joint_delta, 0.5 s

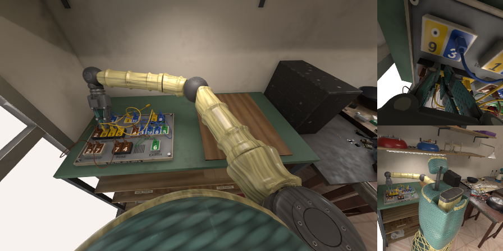R joints 90 8 95 73 118 97 87, 713 197 69, -48 15 -87, -31 -95 0, 11. Torso joints 505. Base. Head -22 46. Camera 124 -31 534, 64 -26 -72, -38 -93 0

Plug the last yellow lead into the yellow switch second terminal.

R502501492503495493499489 T488 B500500500 E501500
